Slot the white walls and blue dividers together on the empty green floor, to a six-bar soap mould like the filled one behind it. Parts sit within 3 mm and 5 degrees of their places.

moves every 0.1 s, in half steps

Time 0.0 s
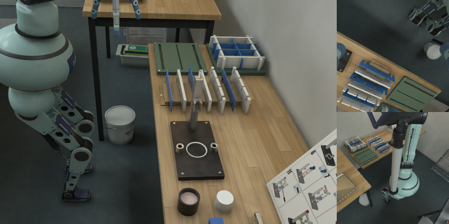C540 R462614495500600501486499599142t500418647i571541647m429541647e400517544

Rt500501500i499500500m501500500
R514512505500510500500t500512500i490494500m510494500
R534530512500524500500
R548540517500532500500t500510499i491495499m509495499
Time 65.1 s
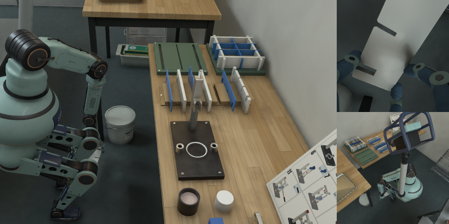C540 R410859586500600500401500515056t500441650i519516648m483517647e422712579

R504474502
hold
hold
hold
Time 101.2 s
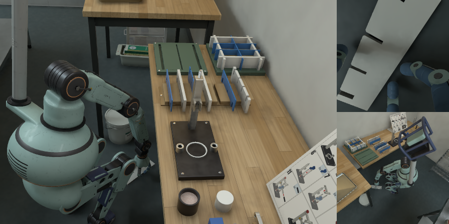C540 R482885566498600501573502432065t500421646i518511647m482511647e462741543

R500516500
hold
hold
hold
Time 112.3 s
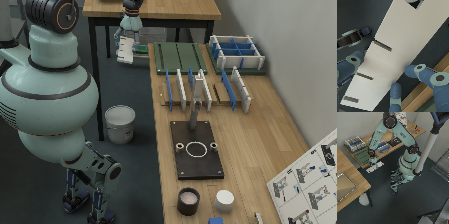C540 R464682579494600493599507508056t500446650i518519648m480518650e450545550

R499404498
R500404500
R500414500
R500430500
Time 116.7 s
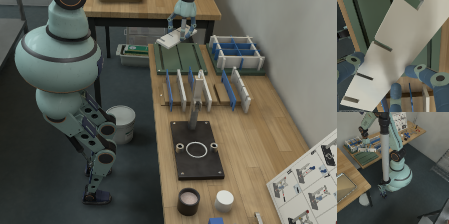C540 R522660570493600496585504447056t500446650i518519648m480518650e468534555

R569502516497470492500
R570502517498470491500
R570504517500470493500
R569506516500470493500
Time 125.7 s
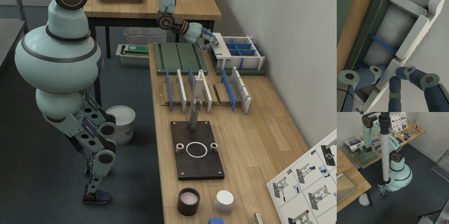C540 R559674581589545508545411504012t500482648i508508648m493508648e491561569

R500492500i498495498m502495498
R500484500t500514494i487489490m514488490
R500476500t500524487i475483479m525482479
R500472500t500530481i469480470m531479469
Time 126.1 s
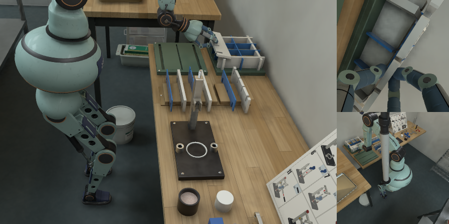C540 R558671581589545508545411504005t500483647i506505646m495505647e489558568

R500470500t500528482i470481471m530480470
R500476500t500527484i470481472m530480471
Rt500526484
R500498500
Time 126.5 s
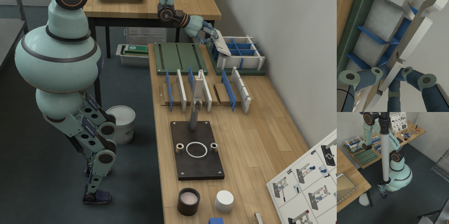C540 R558666581589545508545411504003t500485646i505505646m496505646e486554567

hold
hold
R480488497502498509500
R461480494502498519500
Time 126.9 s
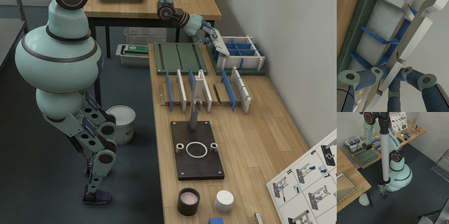C540 R556665581586549509549413503003t500485646i505505646m496505646e484551566

R447478492502498526500
R440482493503496530500
R436488491502496533500
R434494489502498536500
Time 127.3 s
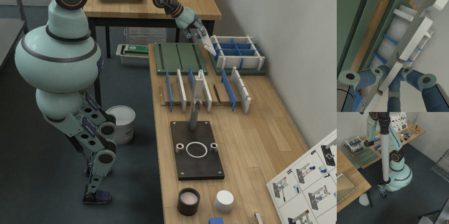C540 R542662579573568512568426504003t500485646i505505646m496505646e474539561

R434496492502498536500
R434498492501498534500
R434498492499496536500
R434498492499496536500
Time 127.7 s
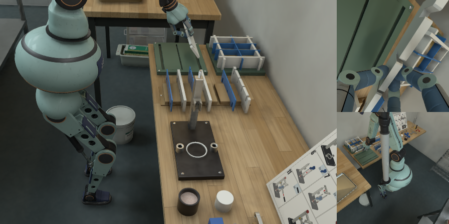C540 R527662578553584513584446505003t500485646i505505646m496505646e464531557

R434498492499498536500
R436498491499498536500
R437504492499498538500
R440514493497498540500
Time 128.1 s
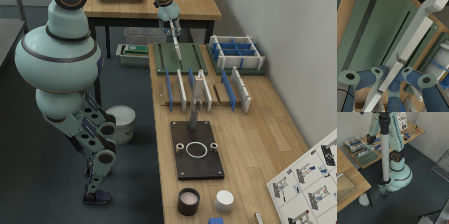C540 R512663576528595513595471507003t500485646i505505646m496505646e457527554

R450524493497498542500
R457532492495498544500
R468534497495498536500
R479528498496498528500
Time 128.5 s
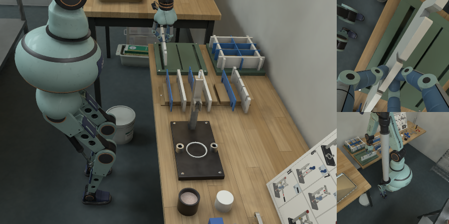C540 R502670575500599510600499509003t500485646i505505646m496505646e463530555

R489516498
hold
hold
hold
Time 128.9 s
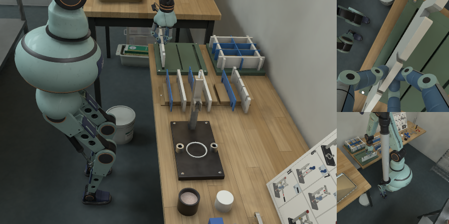C540 R501671575497599510600503509003t500485646i505505646m496505646e466532555

R503510500500500503500
R504520499
R504520499
R502516499500502500500
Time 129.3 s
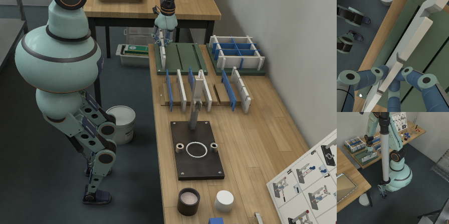C540 R502675574495599509600504509003t500485646i505505646m496505646e469534556

R500516497
R500516497497500500500
R500518500494500499500
R500520503492500499500
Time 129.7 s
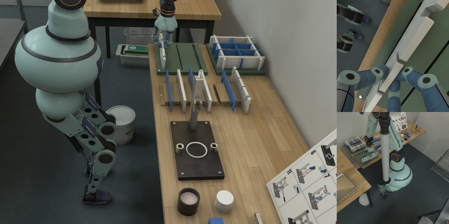C540 R502677574496600507600504508003t500486645i505505646m496505646e471535557

R498522504490500500500
R498522504492500499500
R499522506492500499500
R498522504493498500500
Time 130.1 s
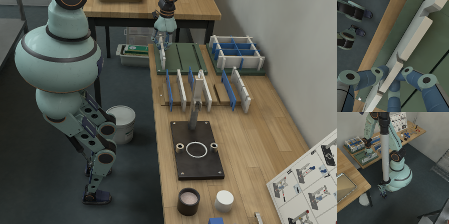C540 R502679575496600500600504508003t500486645i505505646m496505646e472538560

R500516500
R500516500499500498500
hold
hold
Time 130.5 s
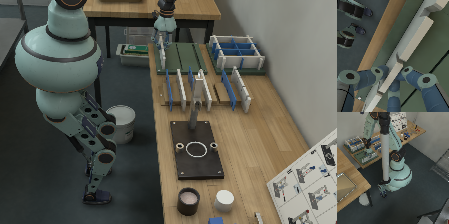C540 R502680575497600499600503508003t500486645i505505646m496505646e472538561

R500510500t500520489i477485481m524484480
R499506498t500507497i491494495m509494495
R499502498t500499500i501500500m499500500
R499494498t500497500i502501500m497501500
R502466496t500496499i504502499m496502499
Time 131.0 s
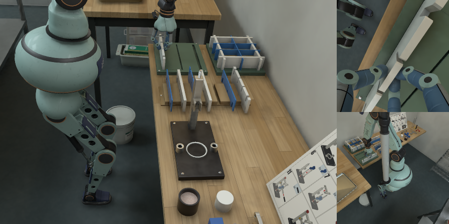C540 R502679575497600499600503508008t500483646i508507647m494507647e472537561

R506438485t500489500i512506500m487506500
R519450456t500487500i512506500m486506500
R533478428t500495501i510504501
R543496413t500503500m495501500
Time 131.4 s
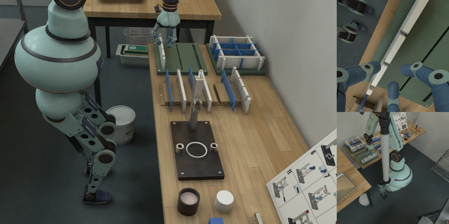C540 R506670566497600500600503508033t500471646i519512646m481512646e467532554

R542502409499500498500
R542502409t500503500
R540502410
R542502409499500498500
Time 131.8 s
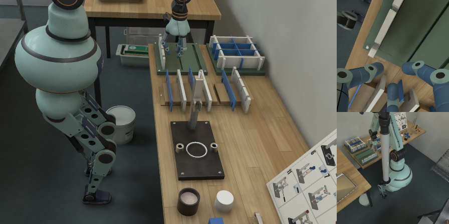C540 R515670547497600500600503508032t500476646i521512647m479512646e471534545

R542504409
R542502409499500498500
R542502409499500498500
R540502410
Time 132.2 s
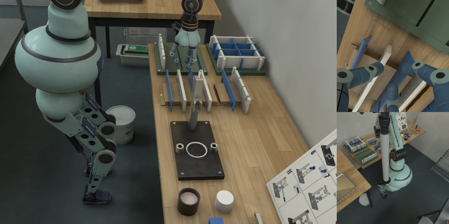C540 R524670527498600500600502509032t500476646i521512647m479512646e475538536

R539504411499500498500
R536504421499500496500
R531502434
R517500462
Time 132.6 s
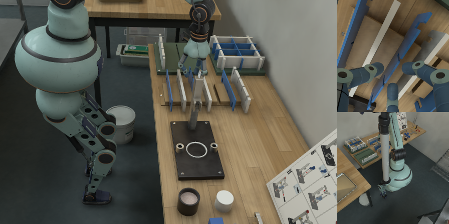C540 R532671510500600501600500509032t500476646i521512647m479512646e479542528

R504500489
R500500500
hold
R501502502t500504500i496497500m504498500
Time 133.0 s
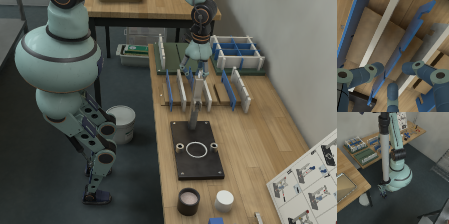C540 R533671508500600500600500509032t500476646i521512647m479512646e479543527

R505506504
R506514505t500504500i495497500m504498500
R505528504t500504500i496498500m504498500
R500538500t500500501i499500499m501500500
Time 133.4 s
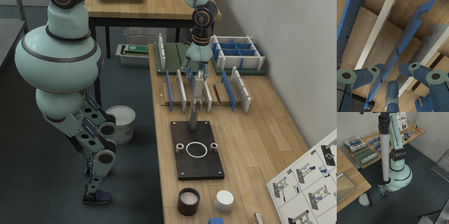C540 R534674509500600500600500509021t500481646i516509647m484509646e481545527

R497534500t500506498i491495496m509495496
R496524501t500502500i499499500m502499500
R497512500t500506498i493496497m507496497
Rt500498501i502501502m497501502
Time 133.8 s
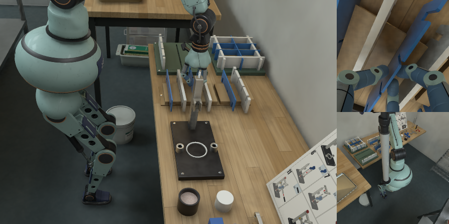C540 R533680509500600500600500509011t500485646i511506645m489507645e484548526

Rt500499501
Ri504502502m497502502
Rt500504501i497498501m503498501
Rt500505500i496498500
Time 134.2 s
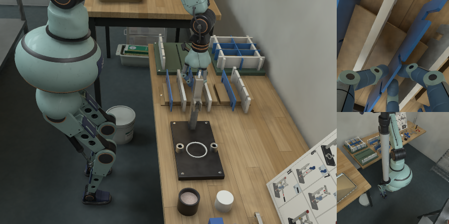C540 R533680509500600500600500509014t500485647i513507647m487507647e484548526

Rt500505500i495497500m505497500
Rt500504500i495497500m505497500
Rt500500499i499500499m505497499
Rt500500499i500500499m506496499
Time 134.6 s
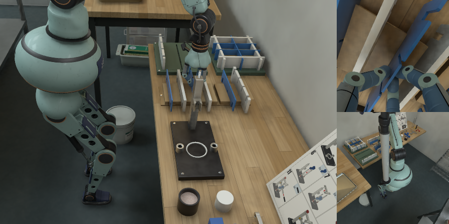C540 R533680509500600500600500509005t500488648i508505647m492505648e484548526

Rt500513494i487491492m512492492
Rt500523488i475485482m523486481
R500494500t500529481i468481471m530482470
R500464500t500527482i470482472
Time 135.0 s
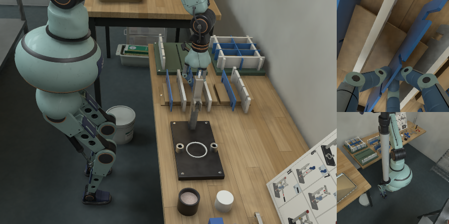C540 R533679509500600500600500509000t500490647i505504646m495504646e484548526

R501432502t500527482m529482472
R499412508
R497410522
R491440554501500502500
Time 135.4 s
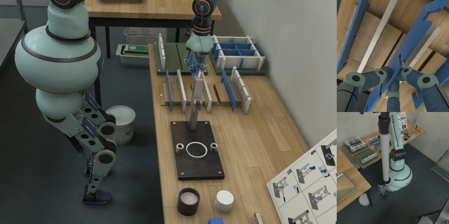C540 R533662511501600500600499509000t500490646i505504645m495504646e474538530

R486476585504500502500
R485494601
R484498602506500501500
R481500602
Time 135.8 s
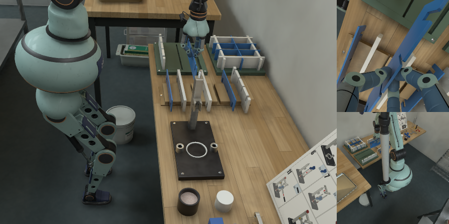C540 R530659532500600502600500509000t500490646i505504645m495504646e470534538

R483500600506500501500
R484500602506500501500
R482500603506500501500
R484500602506500501500
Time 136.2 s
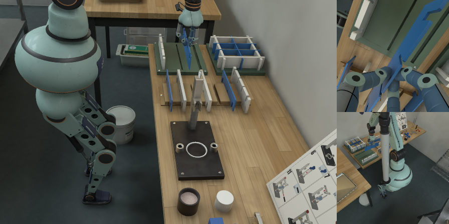C540 R526659554499600505600500509000t500490646i505504645m495504646e468532546

R483504600506500501500
R484524592506500501500
R487544580506500501500
R491558549506500501500
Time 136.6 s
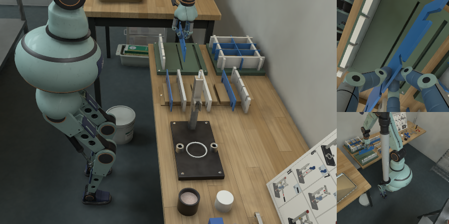C540 R522664574499600508600501509000t500490646i505504645m495504646e470535554

R497560520
R500538503
R500512500
R500500500502500499500
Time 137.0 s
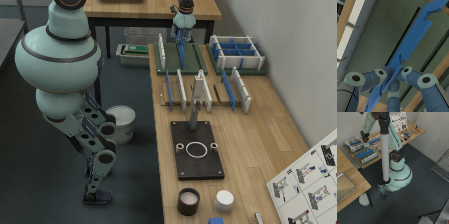C540 R522672576499600510600501508000t500490646i505504645m495504646e475539556

hold
hold
R500508500501498502500
R498514501502498503500
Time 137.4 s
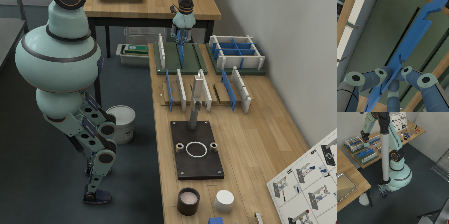C540 R522673577498599511600501509000t500490646i505504645m495504646e475539556

R500516500
R502514499
R500516497
R499518498498500501500
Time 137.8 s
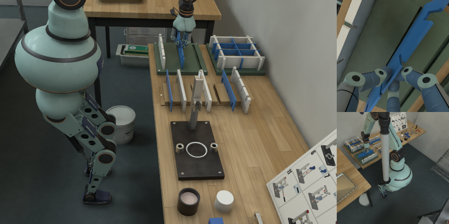C540 R522676576498599511600501509000t500491646i505504645m495504646e478541556

R500520500496500501500
R500520503492500499500
R500518503490500500500
R500520503490500500500
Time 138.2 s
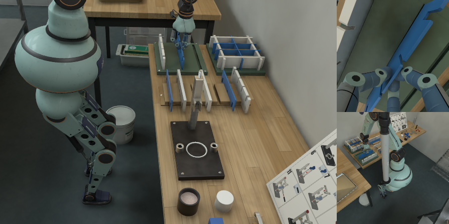C540 R522678577498600506600502509000t500491646i505504645m495504646e479543558

R498522504492500499500
R500522503493500498500
hold
R499516498498500501500
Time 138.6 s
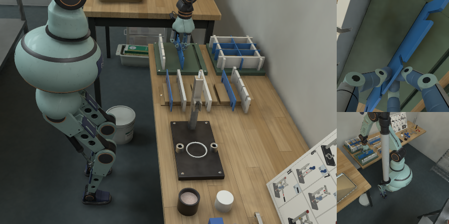C540 R522680578499600502600501509000t500491646i505504645m495504646e480544561

hold
hold
R499512498t500520488i477485481m523485481
R497508500t500507497i491494495m509494495
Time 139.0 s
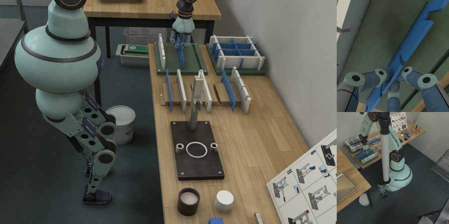C540 R522680578498600501600502509000t500491646i505505645m495505646e480544561

R497504500t500499500i501500500m499500500
R499494498t500497500i502501500m498501500
R504464495t500496499i504502499m496502499
R512436489t500486499i512506500m487506499
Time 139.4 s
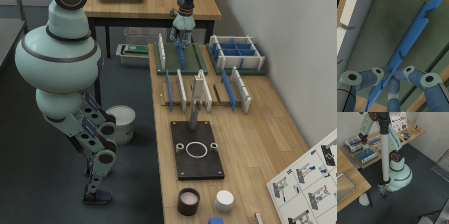C540 R522675577498600501600502509008t500486646i508507645m492507646e478542560

R533448463t500484499i512506500m488506500
R556478438t500492500i510504501m490505501
R569498426t500499501i505502501m495502501
R571502425499500498500t500502501
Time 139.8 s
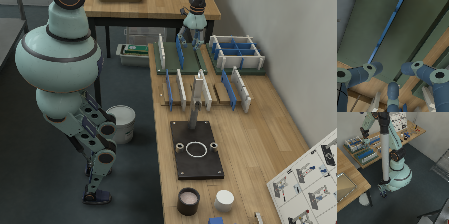C540 R534670564498600502600502509031t500475646i520512646m480512646e478541553

R570502423
R568502424t500501500i501500500
R568502424497500500500
R569502426
